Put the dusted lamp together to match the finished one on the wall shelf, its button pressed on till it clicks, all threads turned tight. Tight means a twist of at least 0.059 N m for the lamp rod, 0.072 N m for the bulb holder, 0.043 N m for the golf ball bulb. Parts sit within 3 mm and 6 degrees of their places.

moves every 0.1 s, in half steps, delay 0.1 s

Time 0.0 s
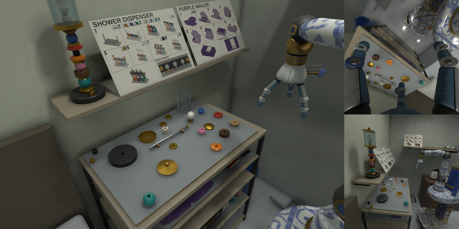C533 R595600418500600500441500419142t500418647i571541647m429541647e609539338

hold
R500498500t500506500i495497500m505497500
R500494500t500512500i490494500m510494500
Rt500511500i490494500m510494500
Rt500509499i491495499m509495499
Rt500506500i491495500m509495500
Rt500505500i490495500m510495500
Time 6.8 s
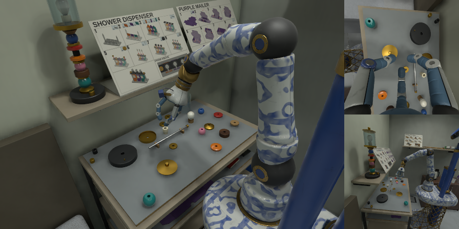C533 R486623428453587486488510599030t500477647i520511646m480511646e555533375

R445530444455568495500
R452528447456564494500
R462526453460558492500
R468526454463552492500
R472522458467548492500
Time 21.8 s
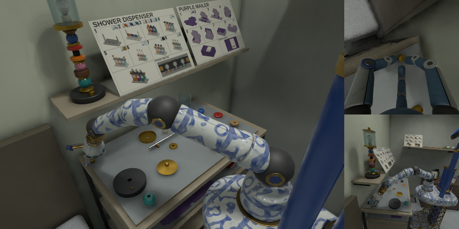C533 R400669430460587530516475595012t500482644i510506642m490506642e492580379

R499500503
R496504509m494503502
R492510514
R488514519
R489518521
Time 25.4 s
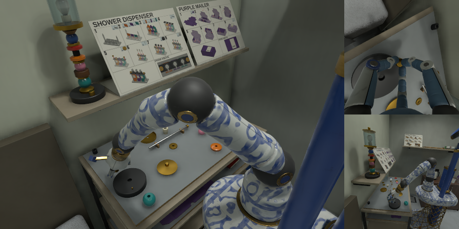C533 R437662406464584540532471590011t500484646i506504642m486510646e510554347

R583492436503514498500
R567496448503512498500
R543508467
R521514485502504499500
R507510496
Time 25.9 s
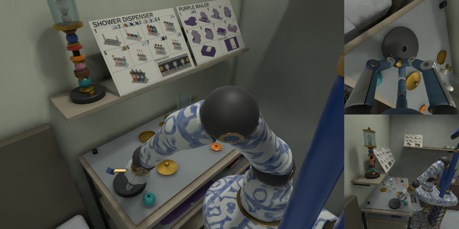C533 R457661390468583545540469586011t500484646i506504642m485510647e523551327

R503504498501502497500
hold
hold
R487504498499500505500
R477508497496500509500
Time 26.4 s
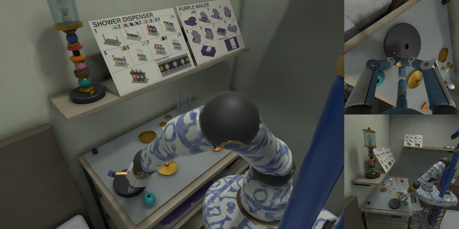C533 R458662390470583546541468585011t500484646i506504642m485510647e522552325

R480514498495500508500
R489518497497498507500
R495512499
hold
hold
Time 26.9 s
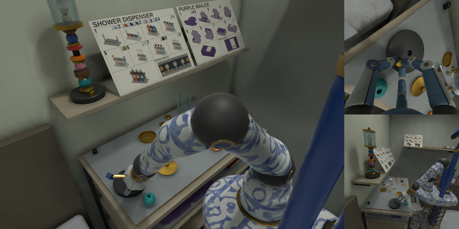C533 R454666389464582544543472586011t500484646i506504642m485510647e519553327

hold
R502502499
R500504500t501508496m506490496
R500508500
R500508500
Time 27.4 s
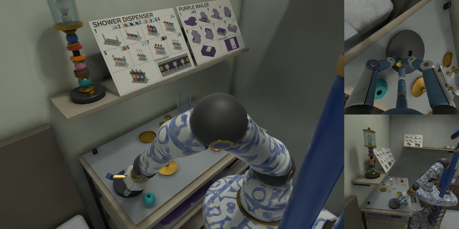C533 R454666389464582544543472586011t500485646i506504642m485510647e518554327

R500508500
R501508502
R501510502
R503510501
R500498500
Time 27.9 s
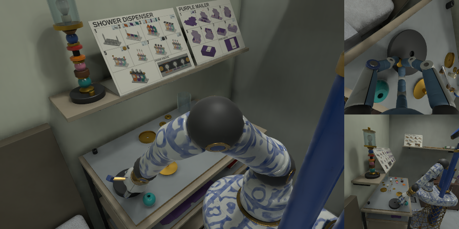C533 R454669389464582544543473586011t500485646i506504642m485510647e517555327

R501496502
hold
R501500502
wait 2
Rt500507497m506493496
Rt500503499m502497499
Rt500499500m499500500
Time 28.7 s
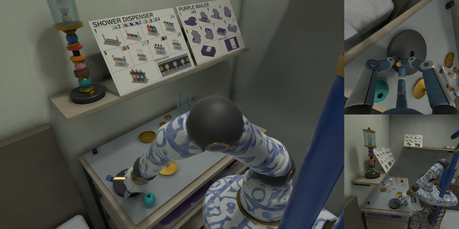C533 R454668389464582544543472586011t500484646i506504642m485509647e517555327

Ri501501500
Rt500499499i502501500m498501500
Rt500498499i503502500m498501500
Rt500496500i505503501m496502500
Rt500494500i509505503m496502500
Ri510505504
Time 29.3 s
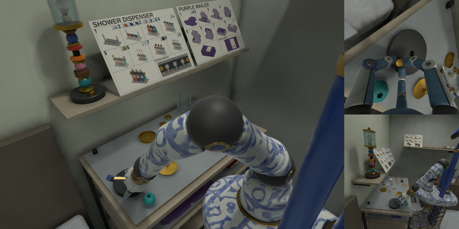C533 R454668389464582544543472586021t500479646i510506642m482511647e517555328

Rt500498500i508504503m498501500
Ri505503502
Ri503502501
hold
hold
R501484502t500497500i503502500m497501500
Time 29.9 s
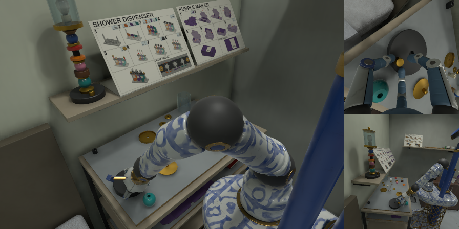C533 R454668389464582544543472586032t500476646i520512646m479512647e517555328

R504468507499498498500
R514458531495488496500m498501500
R524458558492478491500
R532472579493474488500
R535486584493470485500
